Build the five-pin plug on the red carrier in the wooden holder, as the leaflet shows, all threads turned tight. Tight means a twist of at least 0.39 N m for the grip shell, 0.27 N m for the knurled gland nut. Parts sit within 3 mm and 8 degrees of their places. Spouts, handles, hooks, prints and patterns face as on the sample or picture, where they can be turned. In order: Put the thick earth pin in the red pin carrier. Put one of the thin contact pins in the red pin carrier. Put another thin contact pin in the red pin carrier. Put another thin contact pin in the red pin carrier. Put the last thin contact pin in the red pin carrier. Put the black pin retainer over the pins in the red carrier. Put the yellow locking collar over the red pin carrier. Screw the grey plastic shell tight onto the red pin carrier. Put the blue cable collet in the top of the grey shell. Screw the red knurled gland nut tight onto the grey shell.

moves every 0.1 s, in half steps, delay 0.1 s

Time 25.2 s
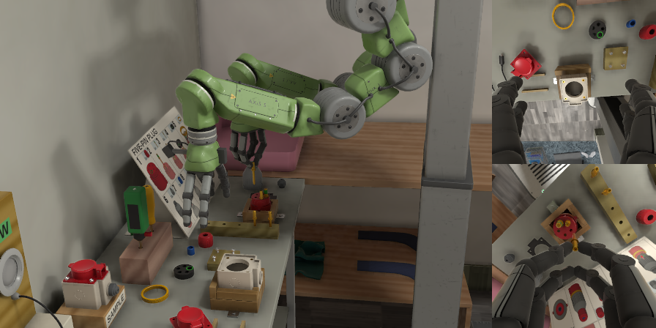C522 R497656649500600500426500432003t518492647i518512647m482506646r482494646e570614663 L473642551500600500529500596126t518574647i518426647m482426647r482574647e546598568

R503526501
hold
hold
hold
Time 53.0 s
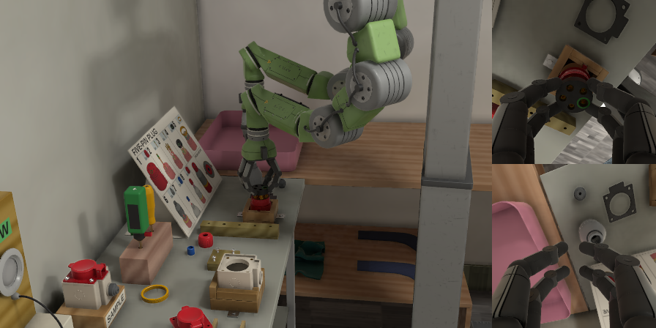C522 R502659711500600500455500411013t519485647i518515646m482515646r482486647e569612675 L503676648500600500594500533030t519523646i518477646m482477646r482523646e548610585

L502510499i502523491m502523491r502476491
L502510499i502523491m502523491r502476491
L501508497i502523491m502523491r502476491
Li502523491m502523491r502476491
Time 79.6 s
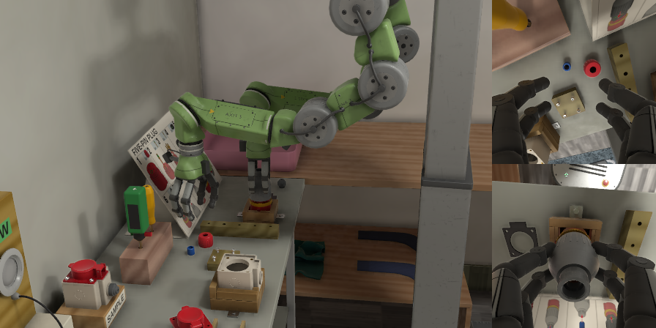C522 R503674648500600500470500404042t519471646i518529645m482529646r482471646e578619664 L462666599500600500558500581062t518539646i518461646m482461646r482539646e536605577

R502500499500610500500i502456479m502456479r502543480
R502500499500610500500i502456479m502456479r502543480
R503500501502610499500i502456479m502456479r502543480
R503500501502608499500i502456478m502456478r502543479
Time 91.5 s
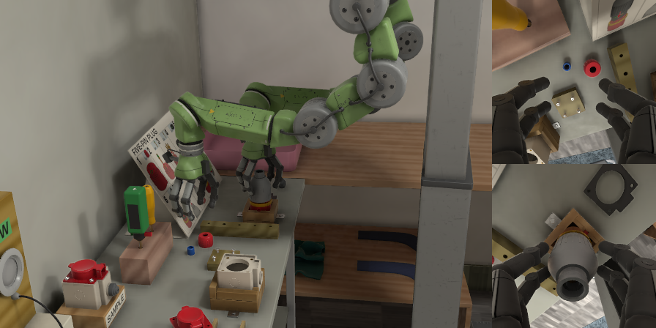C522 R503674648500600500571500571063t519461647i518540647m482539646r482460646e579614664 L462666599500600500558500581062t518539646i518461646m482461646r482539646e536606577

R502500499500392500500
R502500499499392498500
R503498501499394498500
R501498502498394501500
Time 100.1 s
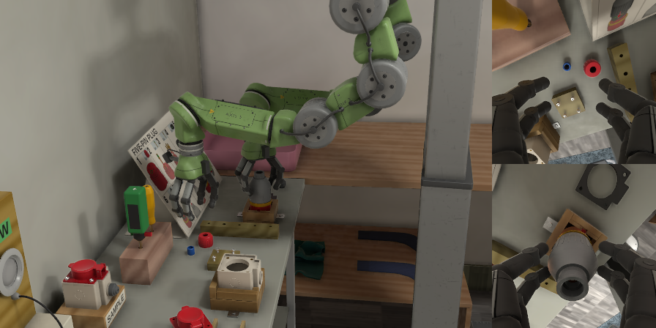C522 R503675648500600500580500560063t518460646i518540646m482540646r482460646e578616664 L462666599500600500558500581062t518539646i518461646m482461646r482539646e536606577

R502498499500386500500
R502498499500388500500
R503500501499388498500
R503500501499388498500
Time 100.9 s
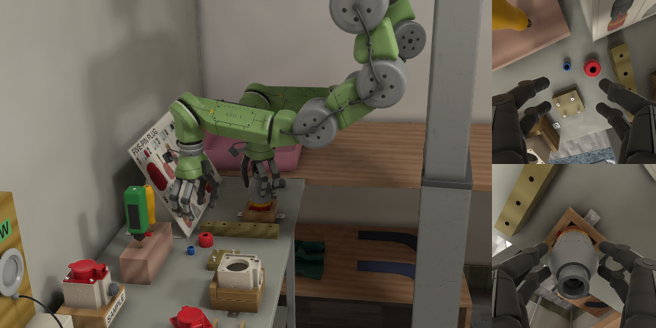C522 R503675648501600500438500578063t518460646i518540646m482540646r482460646e578612664 L462666599500600500558500581062t518539646i518461646m482461646r482539646e536606577

R502500499
hold
R503498501500502500500t500503500i500497500m500497500r500503500
Rt500508500i500492500m500491500r500508500
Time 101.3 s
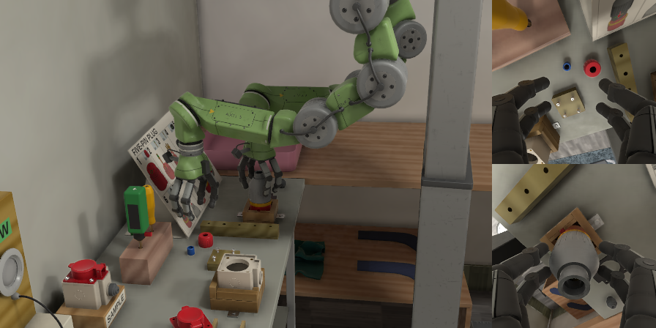C522 R503675648501600500434501575061t518462646i518539646m482539646r482461646e578612664 L462666599500600500558500581062t518539646i518461646m482461646r482539646e536606577

R502500499500504500500t500512500i500488500m500488500r500512500
R502500499500506500500t500504500i500494500m500494500r500506500
R502498499500506500500t500514497i500478495m500479495r500522495
R503500501500510500500t500527490i500460484m500462485r500538485
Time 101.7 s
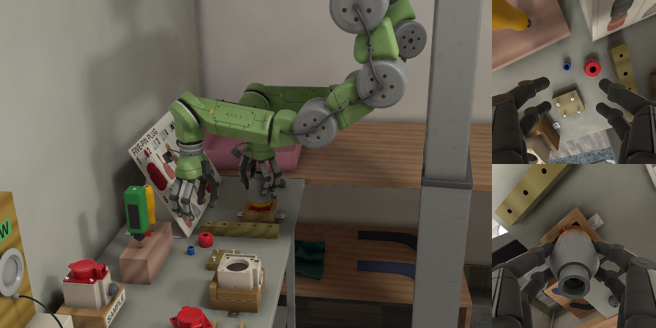C522 R503675648501600500437501578047t518469646i518532646m482530646r482470646e578612664 L462666599500600500558500581062t518539646i518461646m482461646r482539646e536606577

R500500500500514500500t500536484i500450474m500452475r500548475
R500498500500514500500m500454476
R502498499501514502500m500455477r500546476
R502498499501514502500r500545477
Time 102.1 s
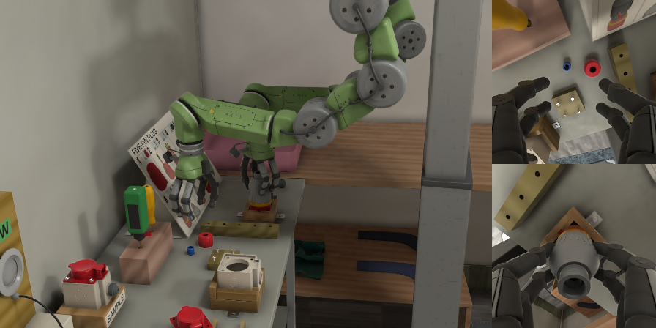C522 R503675648501600500444500583044t519470645i518531646m482529645r482472645e578612664 L462666599500600500558500581062t518539646i518461646m482461646r482539646e536606577

R502498499500514500500
R500498500500514500500
R500498500500516500500
R500498500500516500500
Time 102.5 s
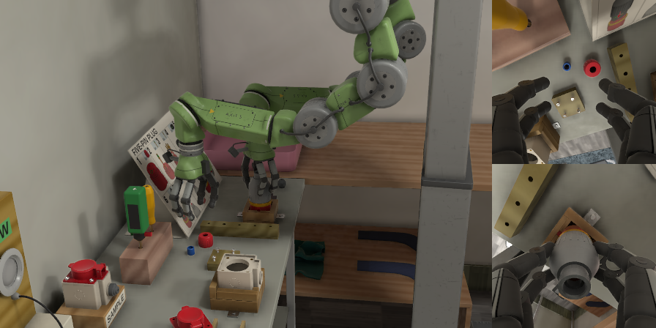C522 R503675648501600500455500589044t519470645i518531646m482529645r482472645e578612664 L462666599500600500558500581062t518539646i518461646m482461646r482539646e536606577

R501498502500514500500
R503498501501514502500
R502498499501516502500
R502498499500526500500
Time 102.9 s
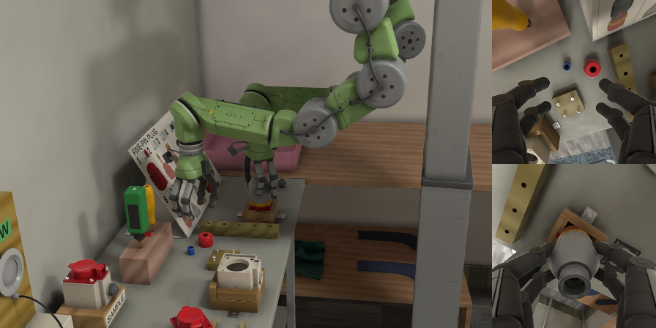C522 R503675648501600500466500594044t519470645i518531646m482529645r482472645e578613664 L462666599500600500558500581062t518539646i518461646m482461646r482539646e536606577

R500500500500538500500
R501500502500544500500
R501500502501544502500
R500500500501544502500
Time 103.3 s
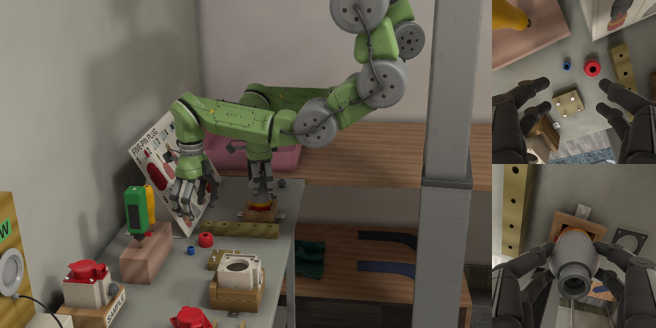C522 R503675648501600500493500600044t519470645i518531646m482529645r482472645e578613664 L462666599500600500558500581062t518539646i518461646m482461646r482539646e536606577

R500500500500542500500
R501500502500542500500
R501500502501542502500
R501500502501532502500
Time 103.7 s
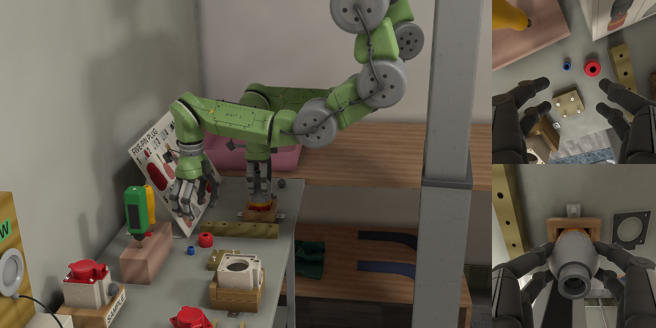C522 R503675648501600500525500597044t519470645i518531646m482529645r482472645e578614664 L462666599500600500558500581062t518539646i518461646m482461646r482539646e536606577

R500500500500520500500
R500500500500516500500
R501498502500514500500
R501498502501514502500
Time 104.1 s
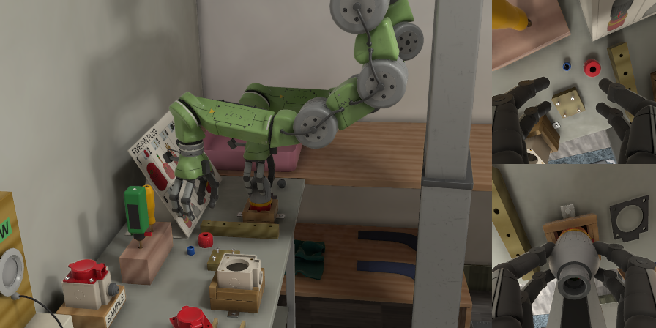C522 R503675648501600499539500592044t519470645i518531646m482529645r482472645e578615664 L462666599500600500558500581062t518539646i518461646m482461646r482539646e536606577

R502500499501516502500
R502500499500526500500
R501498502500536500500
R501498502501542502500
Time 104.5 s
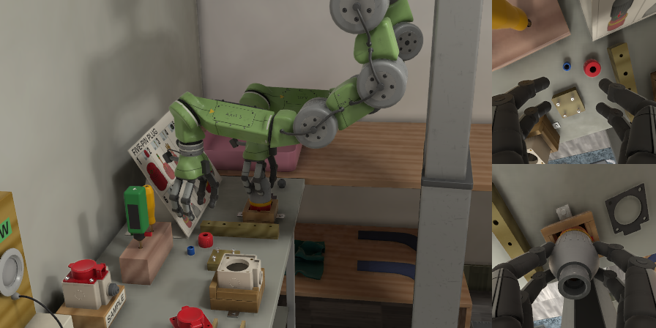C522 R503675648501600499558500581044t519470645i518531646m482529645r482472645e578615664 L462666599500600500558500581062t518539646i518461646m482461646r482539646e536606577

R501498502503544501500
R503498501502544499500
R503498501500544500500
R503498501500544500500t499534486i501451474m501455477r501544477
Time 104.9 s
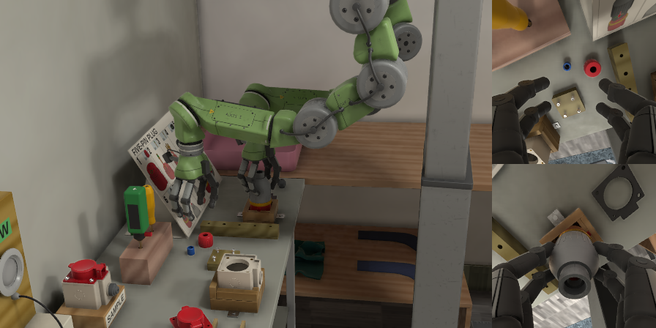C522 R503675648501600499581500558044t519470645i518531646m482529645r482472645e578616664 L462666599500600500558500581062t518539646i518461646m482461646r482539646e536606577

R503498501500544500500
R503498501501544502500i501451474m501455477r501544477
R503498501503542501500i501451474m501455477r501544477
R503498501502542499500i501451474m501455477r501544477
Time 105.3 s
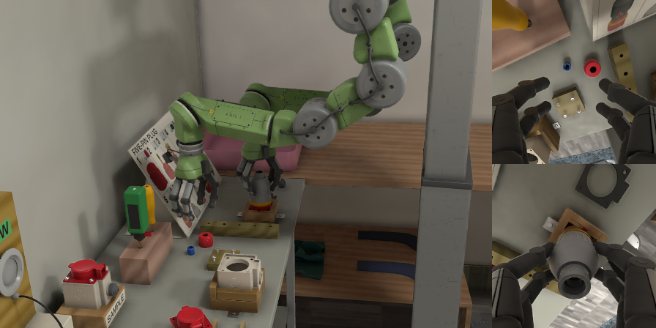C522 R503675648500600500594500533044t519470645i518531646m482529645r482472645e579617664 L462666599500600500558500581062t518539646i518461646m482461646r482539646e536606577

R503498501500544500500i501451474m501455477r501544478
R501498502500544500500i501451474m501455477r501544478
R503498501500544500500i501451474m501455477r501544478
R503498501502544499500i501451474m501455477r501544478
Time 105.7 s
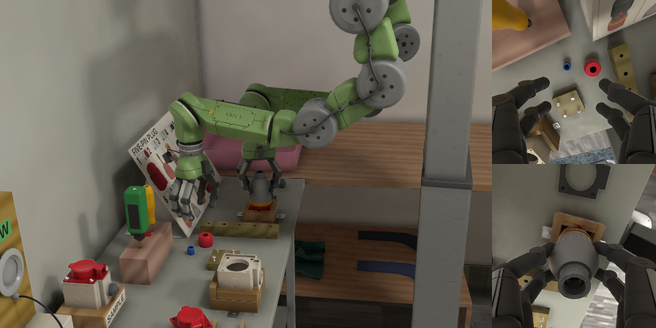C522 R503675648500600499600500497044t519470645i518531646m482529645r482472645e579617664 L462666599500600500558500581062t518539646i518461646m482461646r482539646e536606577

R503498501502544499500i501451474m501455477r501544478
R503498501500542500500i501451474m502455477r502544478
R503498501500542500500i502451474m502455477r502544478
R503498501502544499500i502451474m502455477r502544478
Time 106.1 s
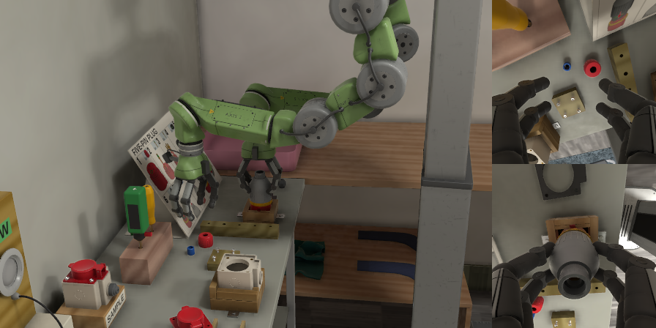C522 R503675648500600499594500465044t519470645i518531646m482529645r482472645e579618664 L462666599500600500558500581062t518539646i518461646m482461646r482539646e536606577

R503498501502544499500i502451474m502455477r502544478
R503498501500544500500i502451474m502455477r502544478
R503498501500544500500i502451474m502455477r502544478
R503498501502542499500i502451474m502455477r502544478
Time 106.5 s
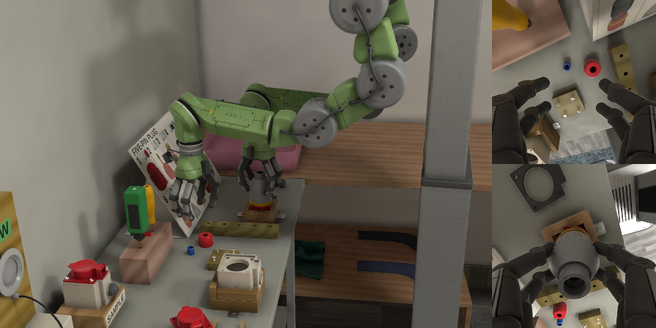C522 R503675648500600499580500440044t519470645i518531646m482529645r482472645e579619664 L462666599500600500558500581062t518539646i518461646m482461646r482539646e536606577

R504498500502542499500i502451474m502455477r502544478
R504498500500544500500i502451474m502455477r502544478
R504498500500544500500i502451474m502455477r502544478
R503498501500500500500i502451474m502455477r502544478
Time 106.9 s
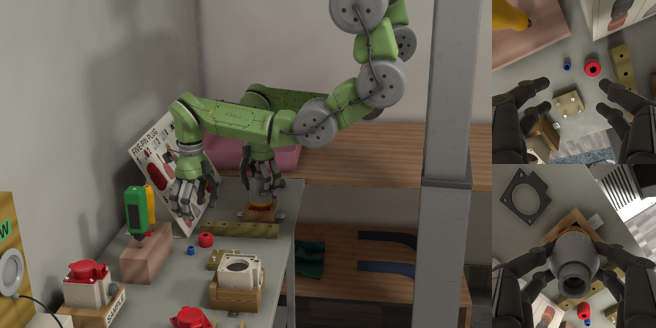C522 R503675648500600500558500418045t519470645i518531646m482529645r482472645e579619664 L462666599500600500558500581062t518539646i518461646m482461646r482539646e536606577

Ri502451474m502455477r502544478
Ri502451474m502455477r502544478
Ri502451474m502455477r502544478
Ri502451474m502455477r502544478
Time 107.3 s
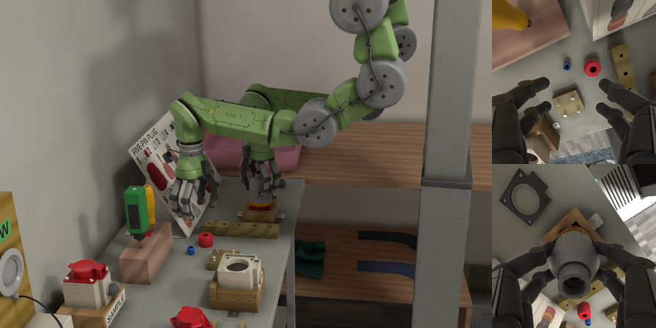C522 R503675648500600500563500422044t519470645i518531646m482529645r482472645e579619664 L462666599500600500558500581062t518539646i518461646m482461646r482539646e536606577

Ri502451474m502455477r502544478
R503498501500504500500i502451474m502455477r502544478
R503498501500516500500i502451474m502455477r502544478
R503498501500518500500i502451474m502455477r502544478
Ri502451474m502455477r502544478
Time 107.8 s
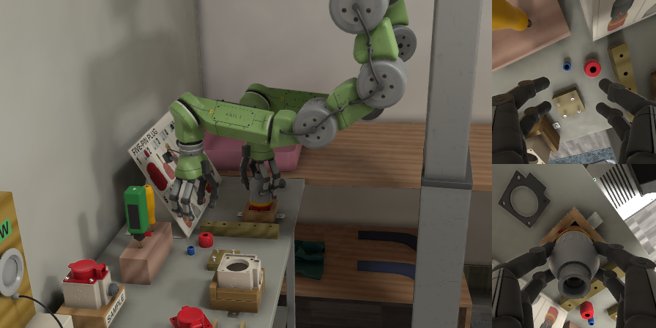C522 R503675648500600500557500418045t519470645i518531646m482529645r482472645e578619664 L462666599500600500558500581062t518539646i518461646m482461646r482539646e536606577

Ri502451474m502455477r502544478
Ri502451474m502455477r502544478
Rt499533487i502453476m502457479r502542479
Rt499516495i501475492m501477493r501522493
Rt500499500i500500501m500500501r500501500
Ri500501500m500501500r500499500
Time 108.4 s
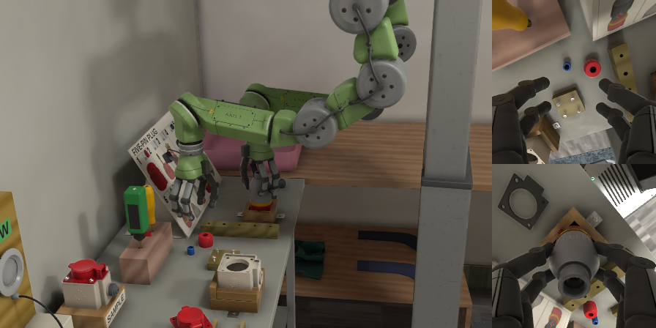C522 R503675648500600499557500418048t519468646i518532647m482531646r482470646e578619664 L462666599500600500558500581062t518539646i518461646m482461646r482539646e536606577

Rt500499500i500501500m500501500r500499500
Rt500499500i500501500m500501500r500499500
Rt500498500i500502500m500502500r500498500
Rt500493500i500507500m500508500r500492500
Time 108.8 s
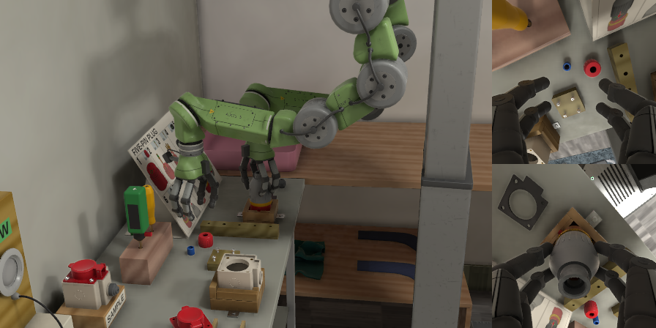C522 R503675648500600500556500417052t519466646i518534647m482533646r482468646e578619664 L462666599500600500558500581062t518539646i518461646m482461646r482539646e536606577

Ri500508499m500509500r500490500
Rt500496501i500505500r500492501
Ri500501500m500502501r500497501
hold
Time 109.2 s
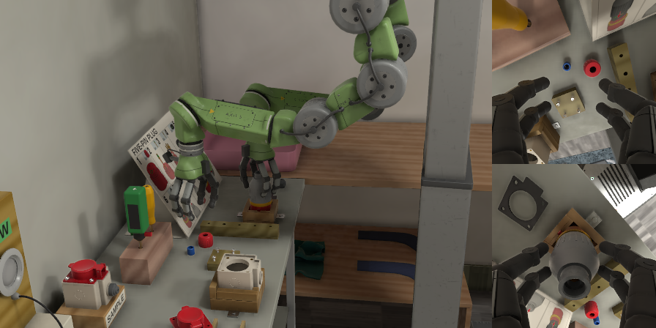C522 R503675648500600500555500417063t519461647i518540646m482540647r482460647e578619664 L462666599500600500558500581062t518539646i518461646m482461646r482539646e536606577

Rm500499500r500501500
Rm500499500
hold
Li500501500m500501500r500499500
R502484499 L500508496500512500500t500494500i500506500m500506500r500494500
R502462499 L496524491500530500500t500488500i500512500m500512500r500488500
R503442501 L491542484500548500500t500488500i500512500m500512500r500488500
